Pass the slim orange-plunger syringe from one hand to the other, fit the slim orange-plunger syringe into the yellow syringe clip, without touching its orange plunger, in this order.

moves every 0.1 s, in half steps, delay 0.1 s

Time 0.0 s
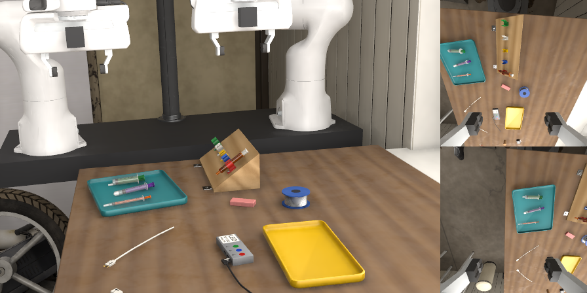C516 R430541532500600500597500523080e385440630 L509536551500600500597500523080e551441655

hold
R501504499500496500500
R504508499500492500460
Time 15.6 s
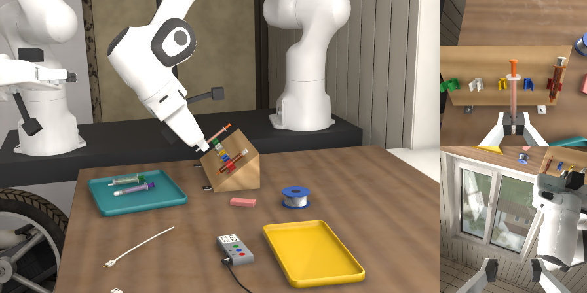C516 R429540522600500498502526597040e372446598 L489587558557582510517500401005e520467622

hold
hold
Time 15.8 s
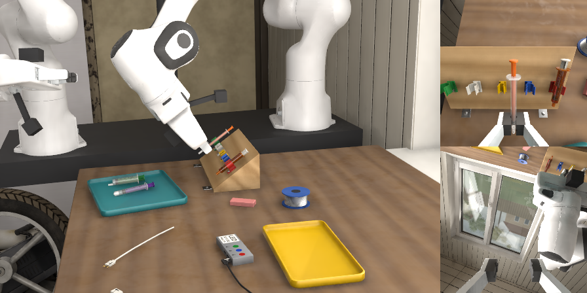C516 R429540522600500498502526597040e372446598 L490588558556582510517500401005e520467621

hold
L504506510
L507512520500502500500
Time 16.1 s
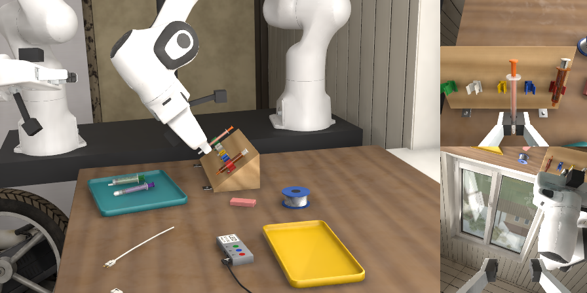C516 R429540522600500498502526597040e372446598 L490588558556582510517500401005e520467622

L513522526
L517528525
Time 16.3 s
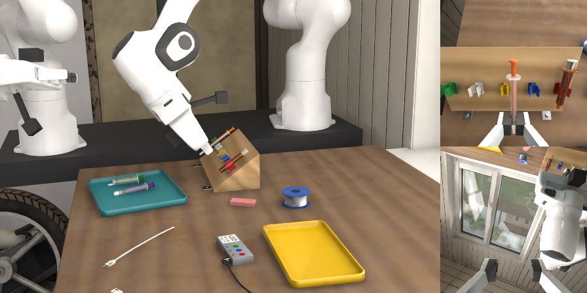C516 R429540522600500498502526597040e372446598 L491590560557582509516500401005e521467622

L517526517
L511516506
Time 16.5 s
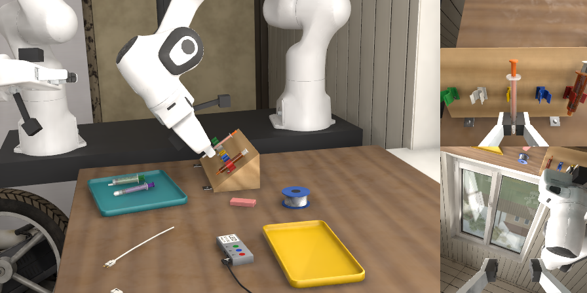C516 R429540522600500498502526597040e372446598 L493593563557582509516500401005e521467622

L506510500
L506510500
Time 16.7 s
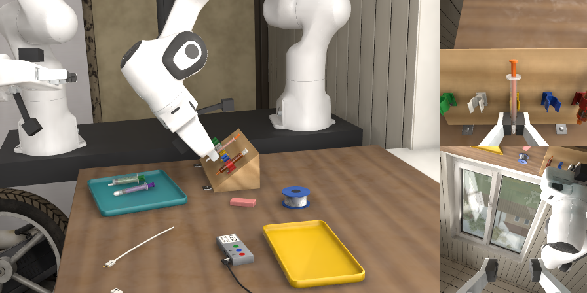C516 R429540522600500498502526597040e372446598 L493594563557582509516500401005e521467622

L506508500
L507508502
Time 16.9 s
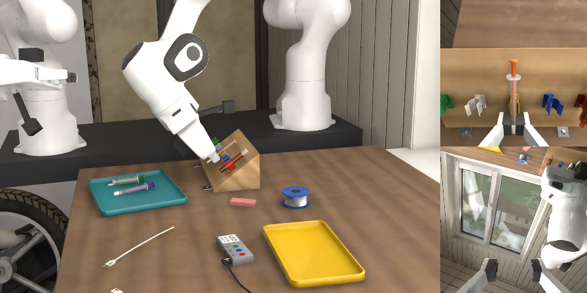C516 R429540522600500498502526597040e372446598 L494595563557582509516500401005e521467621

hold
hold
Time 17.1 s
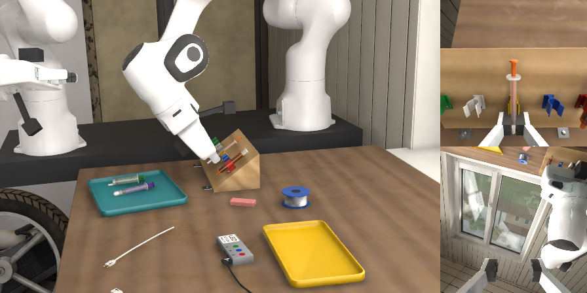C516 R429540522600500498502526597040e372446598 L494596563557582509516500401005e521467621

L500500500
L497496500
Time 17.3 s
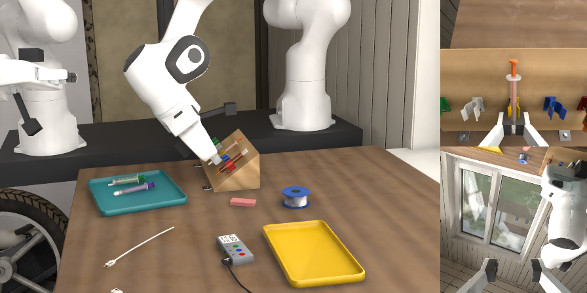C516 R429540522600500498502526597040e372446598 L495596563556582509516500401005e521467621

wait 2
L500498500
L500498500499500499521
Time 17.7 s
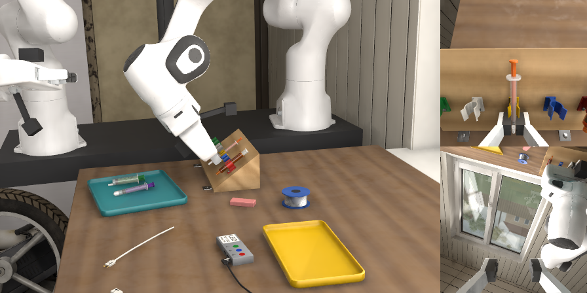C516 R429540522600500498502526597040e372446598 L495596563556582509516500401005e521467621

hold
hold
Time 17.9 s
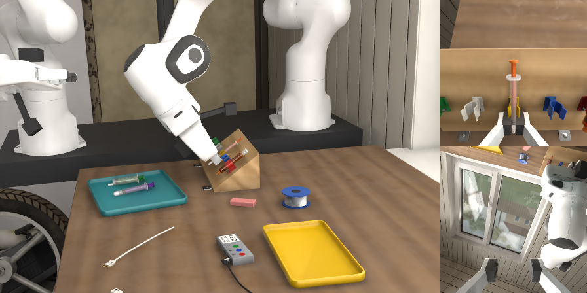C516 R429540522600500498502526597040e372446598 L495596563557582509516500401005e521467621

hold
hold
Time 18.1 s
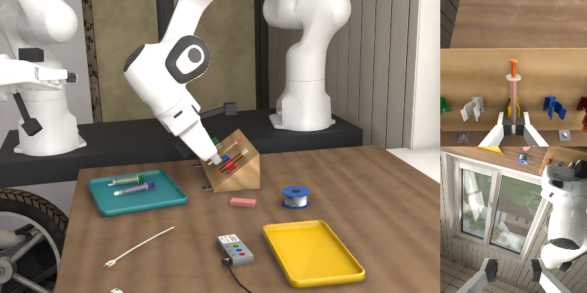C516 R429540522600500498502526597040e372446598 L495596563557582509516500401024e521467621

hold
L500500500
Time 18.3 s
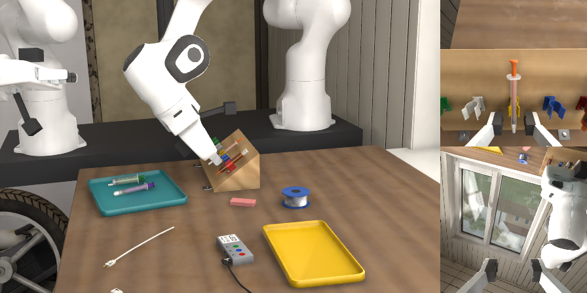C516 R429540522600500498502526597040e372446598 L495596563557582509516500401026e521467621

L494492500
L485480498
L472462496
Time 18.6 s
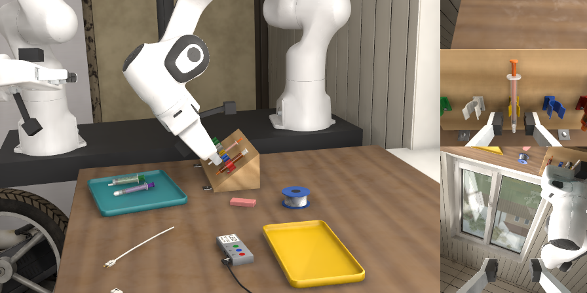C516 R429540522600500498502526597040e372446598 L494595563557582509516500401026e521467621

L463450495
L461444495
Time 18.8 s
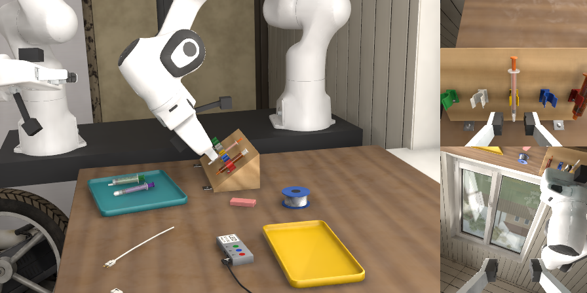C516 R429540522600500498502526597040e372446598 L490590563557582509516499401026e521465623

L462446494
L471458494
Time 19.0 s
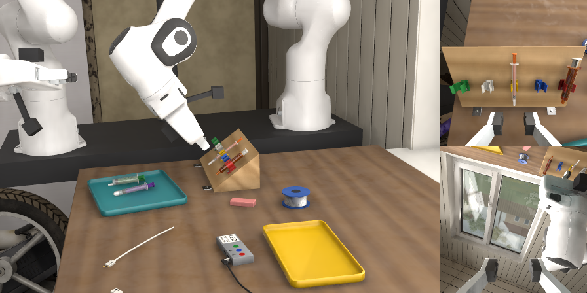C516 R429540522600500498502526597040e372446598 L486584562557582509516499401026e521464625

L480472496
L490486498
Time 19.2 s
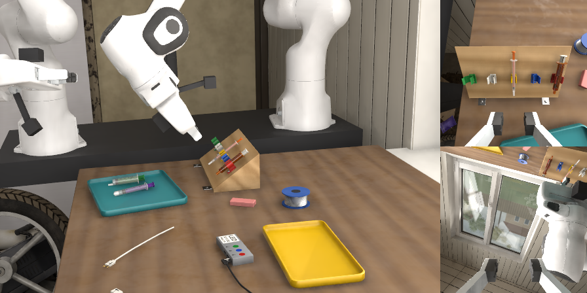C516 R429540522600500498502526597040e372446598 L484580562557582509516499401026e520464625

hold
hold
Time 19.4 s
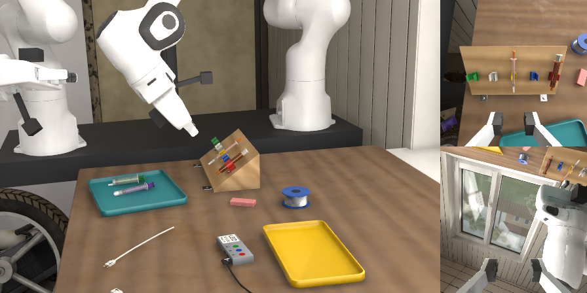C516 R429540522600500498502526597040e372446598 L482578561557582509516499401026e520464626

hold
hold
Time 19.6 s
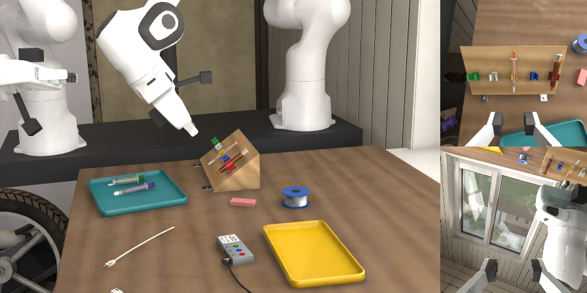C516 R429540522600500498502526597040e372446598 L482578561557582509516500401026e520464626

hold
hold
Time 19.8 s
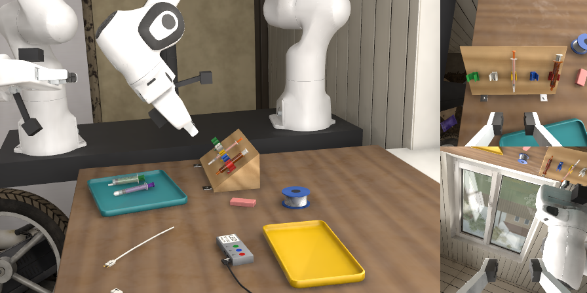C516 R429540522600500498502526597040e372446598 L482578561557582509516500401026e520464625

hold
hold
